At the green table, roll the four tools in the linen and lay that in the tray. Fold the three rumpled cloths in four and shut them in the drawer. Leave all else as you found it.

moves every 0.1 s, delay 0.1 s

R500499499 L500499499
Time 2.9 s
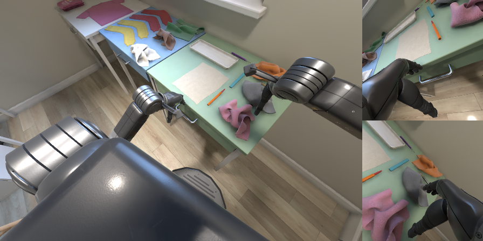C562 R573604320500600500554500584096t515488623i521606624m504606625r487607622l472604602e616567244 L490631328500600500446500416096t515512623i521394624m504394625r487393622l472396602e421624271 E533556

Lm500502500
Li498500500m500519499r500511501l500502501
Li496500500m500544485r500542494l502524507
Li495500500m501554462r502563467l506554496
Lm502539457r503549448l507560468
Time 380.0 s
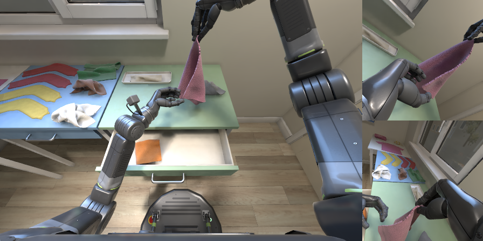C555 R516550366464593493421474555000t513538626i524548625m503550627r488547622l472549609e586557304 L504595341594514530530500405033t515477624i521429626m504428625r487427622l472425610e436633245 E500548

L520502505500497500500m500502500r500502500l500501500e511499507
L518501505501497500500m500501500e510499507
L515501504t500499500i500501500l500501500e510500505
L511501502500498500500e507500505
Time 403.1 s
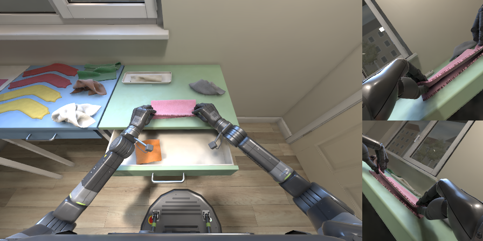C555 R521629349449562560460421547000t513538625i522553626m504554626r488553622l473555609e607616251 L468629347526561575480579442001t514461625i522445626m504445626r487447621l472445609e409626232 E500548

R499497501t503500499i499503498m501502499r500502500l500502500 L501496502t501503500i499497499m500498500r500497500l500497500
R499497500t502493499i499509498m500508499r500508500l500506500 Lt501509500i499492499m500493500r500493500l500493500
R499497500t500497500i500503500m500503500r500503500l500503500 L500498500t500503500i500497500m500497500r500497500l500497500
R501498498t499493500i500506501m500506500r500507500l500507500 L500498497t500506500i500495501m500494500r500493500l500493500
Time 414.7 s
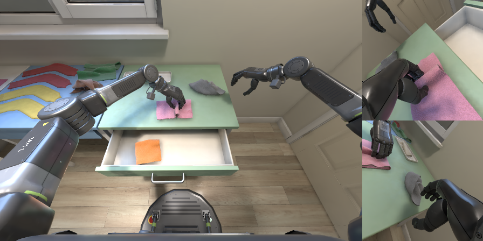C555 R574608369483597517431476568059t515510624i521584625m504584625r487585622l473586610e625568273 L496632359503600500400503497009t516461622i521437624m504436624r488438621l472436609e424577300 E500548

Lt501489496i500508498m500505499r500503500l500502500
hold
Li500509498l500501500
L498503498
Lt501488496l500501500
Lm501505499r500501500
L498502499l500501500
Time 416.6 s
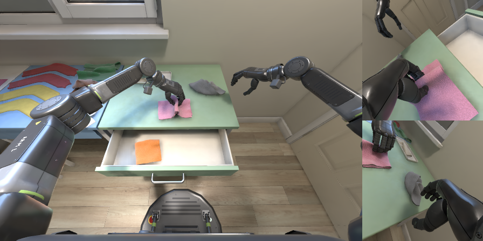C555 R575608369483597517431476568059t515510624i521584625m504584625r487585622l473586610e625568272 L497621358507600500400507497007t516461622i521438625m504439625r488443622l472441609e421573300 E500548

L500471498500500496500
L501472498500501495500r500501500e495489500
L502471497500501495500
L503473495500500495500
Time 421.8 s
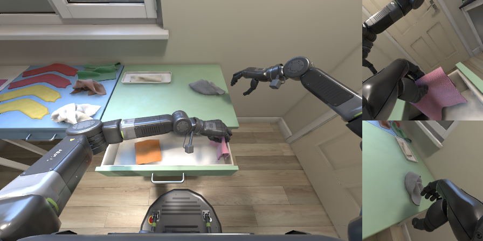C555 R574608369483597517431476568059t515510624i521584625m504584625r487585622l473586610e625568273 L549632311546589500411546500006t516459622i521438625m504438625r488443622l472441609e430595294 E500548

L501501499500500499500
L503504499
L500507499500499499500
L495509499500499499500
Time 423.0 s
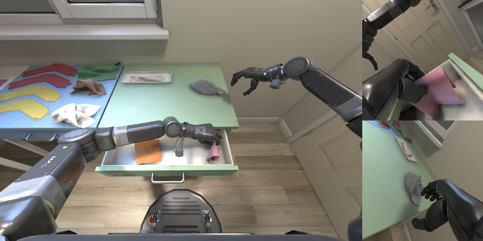C555 R574608369483597517431476568059t515510624i521584625m504584625r487585622l473586610e625568273 L539641311547588501412547499006t516459622i521438625m504438625r488443622l472441609e422600288 E500548

L487509499500500501500
L487509499
L487509500e492501496
L487509500e492502495
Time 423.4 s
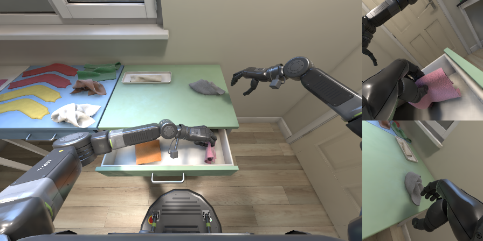C555 R574608369483597517431476568059t515510624i521584625m504584625r487585622l473586610e625568273 L534645311546589500411546499006t516459622i521438625m504438625r488443622l472441609e419601286 E500548

L487509499500500501500e493503494
L487510499e494505492
L488510499e494505493
L488510500
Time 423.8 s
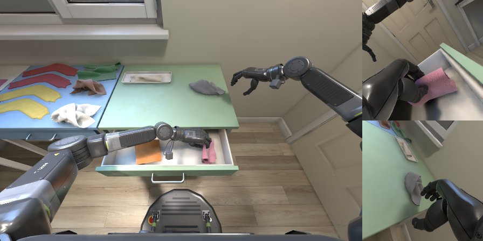C555 R574608369483597517431476568059t515510624i521584625m504584625r487585622l473586610e625568273 L529649311546589500411546499006t516459622i521438625m504438625r488443622l472441609e416603283 E500548

L488510499500500501500
R499498499 L489510499
L490509499
L491508499
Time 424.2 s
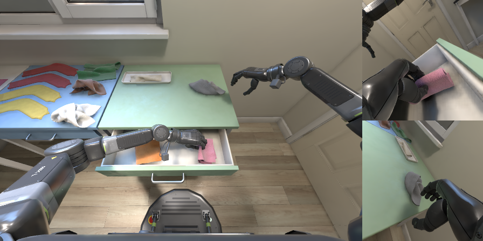C555 R574608369483597517431476568059t515510624i521584625m504584625r487585622l473586610e625568273 L525653310545589500411545499006t516459622i521438625m504438625r488443622l472441609e414604280 E500548

L493505500
L495504499
L497502499
hold
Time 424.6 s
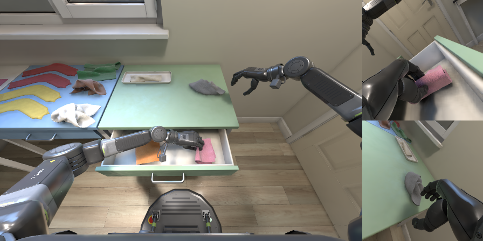C555 R575608369483597517431476568059t515510624i521584625m504584625r487585622l473586610e625568273 L523656310545589500411545499006t516459622i521438625m504438625r488443622l472441609e413606278 E500548

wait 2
L498499499
L496501499
L495502499
L495503500
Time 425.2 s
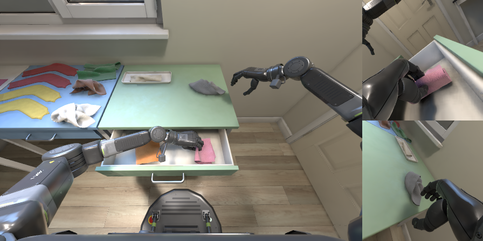C555 R574608369483597517431476568059t515510624i521584625m504584625r487585622l473586610e625568273 L522656310545589500411545499006t516459622i521438625m504438625r488443622l472441609e412606278 E500548

L495503500500500499500
L494503499
L494503499
L494503500501500499500
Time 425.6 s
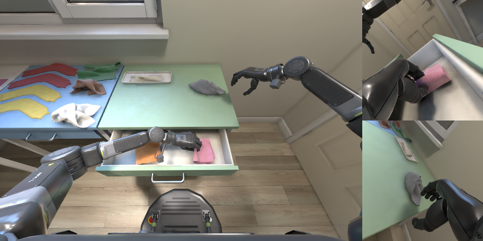C555 R574608369483597517431476568059t515510624i521584625m504584625r487585622l473586610e625568273 L520658310545589500411545499006t516459622i521438625m504438625r488443622l472441609e411607276 E500548

L495503500
L495503499500500499500
L494503500
L494503500
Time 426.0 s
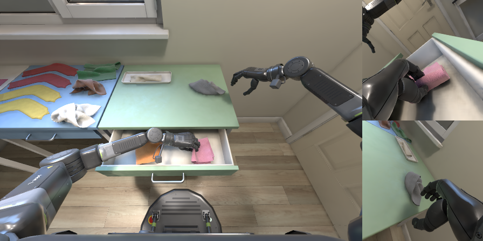C555 R574608369483597517431476568059t515510624i521584625m504584625r487585622l473586610e625568273 L518659311546589500411546499006t516459622i521438625m504438625r488443622l472441609e411609274 E500548

L494503500500500499500
L494503499
L494503499
L494502500500500499500
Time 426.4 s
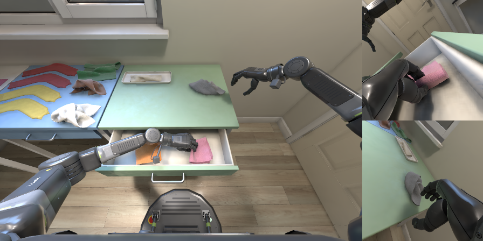C555 R575608369483597517431476568059t515510624i521584625m504584625r487585622l473586610e625568273 L516661311547588500412547499006t516460622i521438625m504438625r488443622l472441609e410610272 E500548

L495502500
L495502500
hold
L497500499
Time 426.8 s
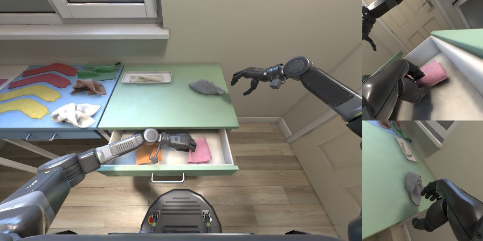C555 R575608369483597517431476568059t515510624i521584625m504584625r487585622l473586610e625568273 L515662311548588500412548499006t516460622i521438625m504438625r488443622l472441609e410610271 E500548

Li500511497
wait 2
Lt501487495
Lt501489496
L498498500t500496499i499506498m500503499r500498500l500498500
L497497500500501501500t499507502i500499499m500498500r500493500l500493500
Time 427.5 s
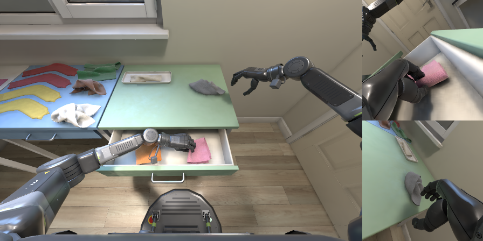C555 R574608369483597517431476568059t515510624i521584625m504584625r487585622l473586610e625568273 L514662311548588500412548499007t516461622i521438626m504438625r488442622l472441609e409610271 E500548

L496495500500501502500t499511502i500497500m500496500r500492500l500493500
L496495500500500502500t499511502i500496500m500496500r500493500l500493500
L495495499500499502500t500511501i500494500m500495500r500494500l500493500
L495495499500500502500t500505500i500497500l500495500
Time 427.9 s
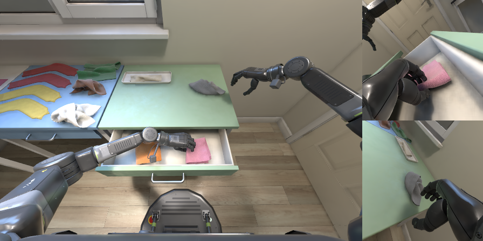C555 R575608369483597517431476568059t515510624i521584625m504584625r487585622l473586610e625568273 L513661311545589500411545499025t515473625i521433625m504434625r488433622l472432609e408608272 E500548

L496493499500500503500t500505500i500495500m500495500r500495500l500494500
L496493500500500503500t500502500i500497500m500497500l500497500
L496491499500500502500t500505500i500495500m500495500r500495500l500495500e495489507
L496488500500500502500t500503500
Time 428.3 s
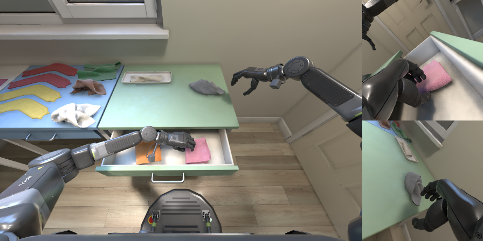C555 R575608369483597517431476568059t515510624i521584625m504584625r487585622l473586610e625568273 L511658311542591500409542499034t515478625i521428625m504428625r487428622l472426610e406605274 E500548

L496483499500500504500t500505500i500495500m500495500r500495500l500495500
L494478499500500505500i500497500
L491474499501500506500t500503500i500497500m500497500r500497500l500497500
L487473499500500507500
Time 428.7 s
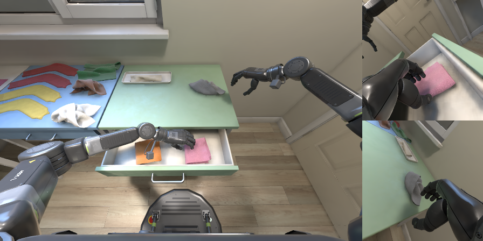C555 R575608369483597517431476568059t515510624i521584625m504584625r487585622l473586610e625568273 L509651311536593500407536499044t515483625i521424625m504423625r487423622l472421610e402597278 E500548

L483473499500500508500
L480477499500500507500
L478482499500501506500
L481488500500500504500e489485499
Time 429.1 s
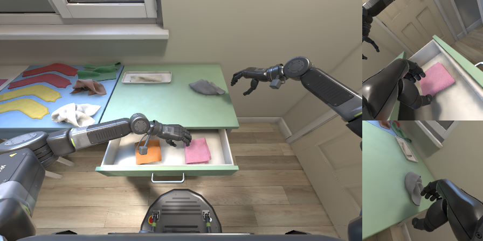C555 R575608369483597517431476568059t515510624i521584625m504584625r487585622l473586610e625568273 L501642311526596501404526500045t515483625i521423625m504423625r487422622l472420610e396588279 E500548

L490494500500500502500
hold
L500499498
hold
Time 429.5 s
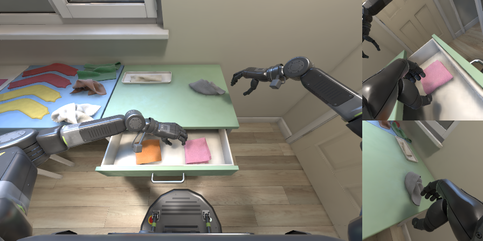C555 R575608369483597517431476568059t515510624i521584625m504584625r487585622l473586610e625568273 L498640311525597500403525500045t515483625i521423625m504423625r487422622l472420610e395586279 E500548

L499499499
L495501500
L491503501500498499500
L485506502500497499500
L481507503500496499500i500501500m500501500r500501500l500501500
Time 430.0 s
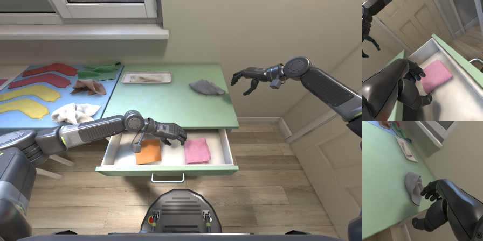C555 R575608369483597517431476568059t515510624i521584625m504584625r487585622l473586610e625568273 L496641311525597501403525498045t515483625i521423625m504423625r487422622l472420610e393586277 E500548

L480508504500496499500
L480509504500496498500
L481511504500496498500
L482513503500496499500t500499500
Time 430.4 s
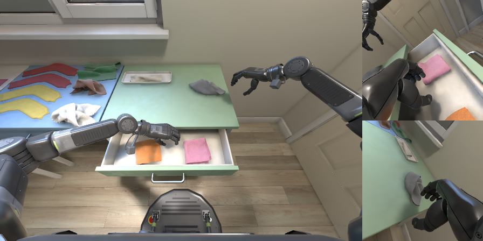C555 R575608369483597517431476568059t515510624i521584625m504584625r487585622l473586610e625568273 L488645313527596502404527493045t515483625i521424625m504423625r487423622l472421610e389587271 E500548

L485514503500496499500
L487517503500496499500
L489519503500496498500
L490520503501497498500
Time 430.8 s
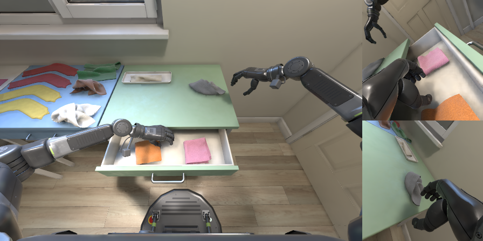C555 R575608369483597517431476568059t515510624i521584625m504584625r487585622l473586610e625568273 L483652315528596503405529487044t515483625i521424625m504424625r487423622l472421610e387590267 E500548

L493517502501497499500
L494515501500497499500
L496511501
L496509500
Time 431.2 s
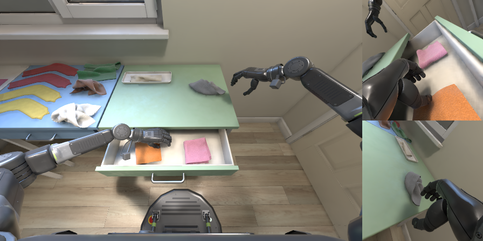C555 R575608369483597517431476568059t515510624i521584625m504584625r487585622l473586610e625568273 L480659316530595505406531483044t515483625i521424625m504424625r487423622l472421610e388594264 E500548

Le501500501
hold
L500501500t500502500
L500501500
